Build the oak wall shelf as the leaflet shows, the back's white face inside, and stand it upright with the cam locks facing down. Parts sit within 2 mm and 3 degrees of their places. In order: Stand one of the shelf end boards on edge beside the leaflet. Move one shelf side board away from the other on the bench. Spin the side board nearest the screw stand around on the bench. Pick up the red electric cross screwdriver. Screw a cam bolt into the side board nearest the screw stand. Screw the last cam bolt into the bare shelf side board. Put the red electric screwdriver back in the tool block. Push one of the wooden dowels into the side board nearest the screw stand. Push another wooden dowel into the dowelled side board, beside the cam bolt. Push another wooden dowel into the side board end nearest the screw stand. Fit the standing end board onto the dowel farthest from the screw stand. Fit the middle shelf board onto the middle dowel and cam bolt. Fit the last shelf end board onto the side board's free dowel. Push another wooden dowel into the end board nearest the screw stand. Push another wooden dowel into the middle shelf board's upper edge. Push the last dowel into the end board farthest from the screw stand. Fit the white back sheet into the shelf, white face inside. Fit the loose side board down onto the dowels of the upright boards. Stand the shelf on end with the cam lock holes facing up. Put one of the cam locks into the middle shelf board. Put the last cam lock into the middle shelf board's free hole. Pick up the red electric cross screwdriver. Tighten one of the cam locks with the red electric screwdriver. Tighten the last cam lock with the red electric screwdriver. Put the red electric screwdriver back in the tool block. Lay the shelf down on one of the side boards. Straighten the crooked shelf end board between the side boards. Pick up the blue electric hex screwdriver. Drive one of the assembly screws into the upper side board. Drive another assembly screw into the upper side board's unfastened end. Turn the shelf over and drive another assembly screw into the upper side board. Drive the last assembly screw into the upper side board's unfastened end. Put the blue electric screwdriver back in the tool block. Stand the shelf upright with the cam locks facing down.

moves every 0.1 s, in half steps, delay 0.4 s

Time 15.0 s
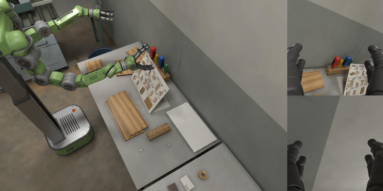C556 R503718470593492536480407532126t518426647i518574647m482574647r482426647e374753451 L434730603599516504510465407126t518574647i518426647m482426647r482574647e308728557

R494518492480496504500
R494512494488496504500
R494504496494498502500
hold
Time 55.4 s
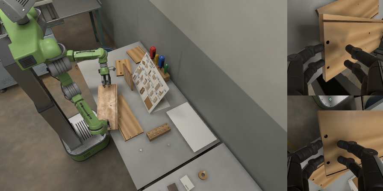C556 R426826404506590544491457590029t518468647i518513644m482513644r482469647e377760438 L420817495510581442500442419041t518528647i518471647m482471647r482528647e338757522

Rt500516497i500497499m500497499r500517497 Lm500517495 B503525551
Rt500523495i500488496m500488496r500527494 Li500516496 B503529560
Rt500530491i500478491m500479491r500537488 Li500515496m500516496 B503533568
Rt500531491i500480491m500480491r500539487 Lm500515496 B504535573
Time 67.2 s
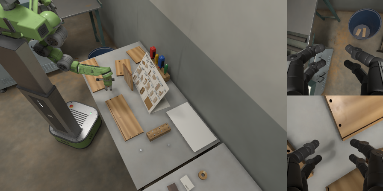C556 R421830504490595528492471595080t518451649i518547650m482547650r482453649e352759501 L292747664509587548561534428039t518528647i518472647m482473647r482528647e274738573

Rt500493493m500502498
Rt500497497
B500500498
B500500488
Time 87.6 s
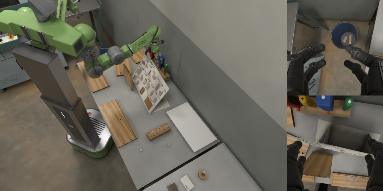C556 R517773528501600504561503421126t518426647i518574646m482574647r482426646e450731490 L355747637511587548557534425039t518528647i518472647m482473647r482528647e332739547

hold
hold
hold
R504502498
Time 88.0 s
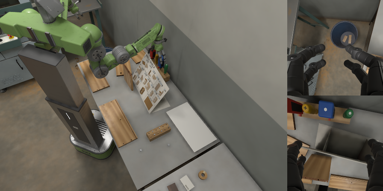C556 R521773531501600504563503423126t518426647i518574646m482574647r482426646e456731491 L356747635510587548560534427039t518528647i518472647m482473647r482528647e336739544

hold
hold
hold
R494494524500490498500t500502500i500498500m500498500r500502500
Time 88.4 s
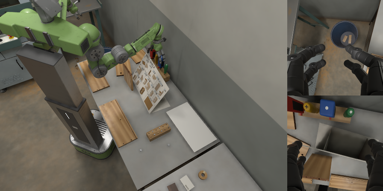C556 R520772531501600504563503423126t518426647i518574646m482574647r482426646e456731491 L354747635510587548560534427039t518528647i518472647m482473647r482528647e336738544

R496492546500480498500t500507500i500492500m500493500r500508500e514500528
R499492552500478500500t500512500i500488500m500489500r500512500e518500532 Le500500504
R498496548500482500500t500510500i500488500m500489500r500512500
R497496554500480498500t500508500i500489500m500490500r500511500
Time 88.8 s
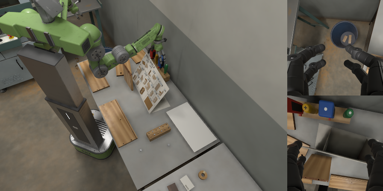C556 R521773531501600504563503423126t518426647i518574646m482574647r482426646e456731491 L355747635510587548560534427039t518528647i518472647m482473647r482528647e336738544

R495498562500476498500t500506500i500489500m500490500r500511500
R493500562500476498500t500505500i500488500m500490500r500511500
R493506556500478498500t500506500i500489500m500490500r500511500
R495512552500480500500t500507499i500488500m500490499r500512500
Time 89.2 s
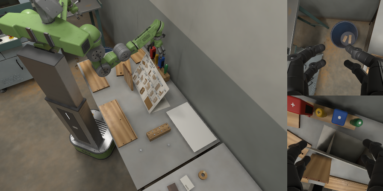C556 R521772542501600504574502432108t518437647i518562647m482563647r482438647e459730497 L355747635510587548560534427039t518528647i518472647m482473647r482528647e336739544

R495516554500480500500t500508499i500488500m500490499r500512500
R495524558498478498500t500508500i500488500m500489500r500512500
R493530562498476498500t500509500i500495500m500489500r500505500
R493530554500480500500t500509500i500496500m500495500r500505500
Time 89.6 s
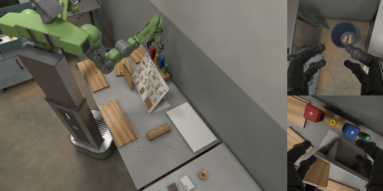C556 R520773555501600503584501446087t518445647i518548647m482551647r482452647e462729505 L355747635510587548560534427039t518528647i518472647m482473647r482528647e336739544

R492528542500484500500t500509500m500495500
R488530542500486498500t500501500i500496500r500504500
R486532544500486498500t500505499i500489498m500488498r500510498
R488520530500490500500t500505500i500499500m500499500r500500499
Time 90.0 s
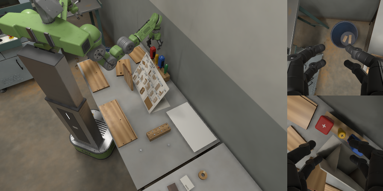C556 R519778568500600501592500461064t518456647i518535647m482538647r482464647e464729513 L355747635510587548560534427039t518528647i518472647m482473647r482528647e336739544

R494506510500496500500t500506499i500495499m500494499r500505499
Rt500502501i500505501m500504501r500495501
hold
hold
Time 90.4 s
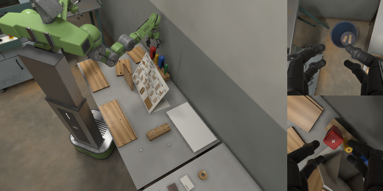C556 R517785578500600500596500472052t518462646i518530646m482531646r482470646e465730520 L355747635510587548560534427039t518528647i518472647m482473647r482528647e336739544

R498498496i500502500m500502500
R500514498
R502540498
R502558498t500500499
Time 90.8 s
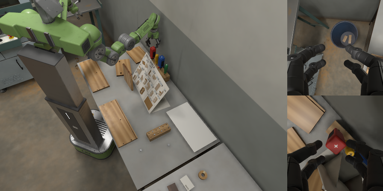C556 R516786579500600500596500473048t518467647i518531647m482531646r482469646e465730521 L355747635510587548560534427039t518528647i518472647m482473647r482528647e336739544

R500562498
R498560498
R496558498
R498556498
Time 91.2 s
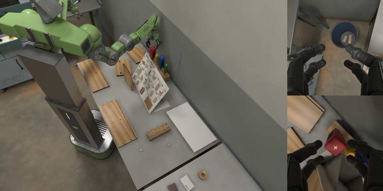C556 R517790579500600500596500473050t518467647i518533647m482533647r482467647e466732521 L355747635510587548560534427039t518528647i518472647m482473647r482528647e336739544

R498554498
R498540498
hold
R498500498
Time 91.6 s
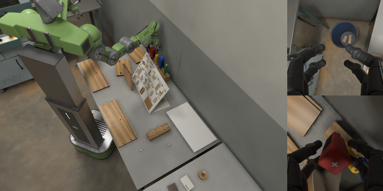C556 R517804579499600500596500473050t518467646i518533647m482533647r482467647e466737521 L355747635510587548560534427039t518528647i518472647m482473647r482528647e336739544

hold
Rt500505500i500494500m500495500r500506500
Rt500511500i500489500m500489500r500511500
Rt500511500i500488500m500488500r500512500
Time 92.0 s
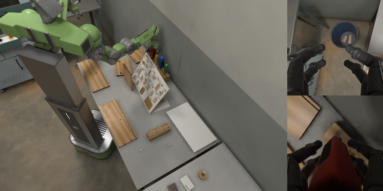C556 R517813579500600500596500473050t518467646i518533647m482533647r482467647e466740522 L355747635510587548560534427039t518528647i518472647m482473647r482528647e336739544

Rt500511500i500489500m500489500r500511500
Rt500509497i500485495m500486495r500515495
Rt500520491i500470485m500472486r500529486
Rt500526486i500461477m500464479r500536479
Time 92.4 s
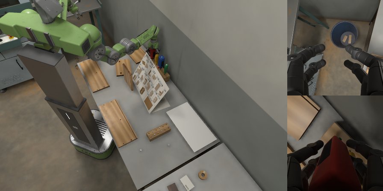C556 R517812579500600500596500473040t518472646i518528647m482528647r482472647e466740522 L355747635510587548560534427039t518528647i518472647m482473647r482528647e336739544

Ri500463479m500466481
Rm500467482r500534481
Rt499524488
hold
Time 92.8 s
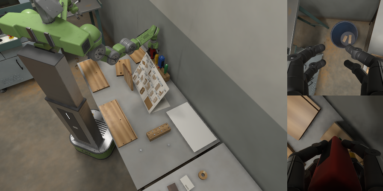C556 R517813579500600500596500473023t519480646i518520646m482518645r482482645e466740522 L355747635510587548560534427039t518528647i518472647m482473647r482528647e336739544

hold
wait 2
R498492498
hold
hold
